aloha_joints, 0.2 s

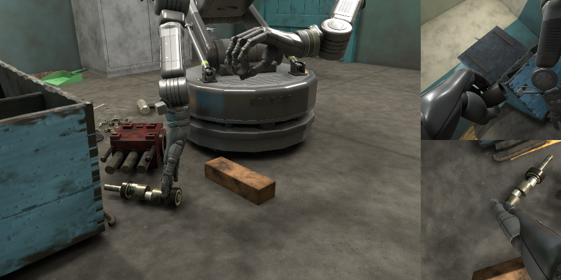R joints 32 11 -1 47 22 -35 103, 477 -288 93, 47 57 -68, -20 -68 -71, 30, tips 56 104 74, 27 144 97, 7 154 102, -20 146 96, -40 123 85. L joints 58 -1 -53 49 126 -50 -121, 518 -193 368, 7 -75 -65, 9 66 -75, 31, tips 15 -28 124, 21 -73 125, 4 -73 125, -12 -68 122, -28 -70 109. Torso joints 9. Camera 1247 -430 514, -90 21 -38, 24 97 -2
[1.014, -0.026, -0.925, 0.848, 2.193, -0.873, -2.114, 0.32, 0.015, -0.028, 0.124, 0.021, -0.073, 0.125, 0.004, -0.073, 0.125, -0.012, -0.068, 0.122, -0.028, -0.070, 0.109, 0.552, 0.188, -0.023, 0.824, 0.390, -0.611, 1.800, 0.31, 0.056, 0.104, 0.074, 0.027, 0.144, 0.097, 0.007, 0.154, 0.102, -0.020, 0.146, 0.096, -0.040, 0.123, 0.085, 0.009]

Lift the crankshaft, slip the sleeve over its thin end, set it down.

[1.014, -0.027, -0.925, 0.847, 2.193, -0.873, -2.114, 0.17, 0.016, -0.047, 0.118, 0.020, -0.062, 0.122, 0.004, -0.066, 0.124, -0.012, -0.068, 0.122, -0.028, -0.070, 0.109, 0.474, 0.166, -0.064, 0.907, 0.384, -0.565, 1.737, 0.31, 0.056, 0.104, 0.074, 0.027, 0.143, 0.097, -0.001, 0.152, 0.104, -0.010, 0.145, 0.098, -0.040, 0.122, 0.085, 0.009]
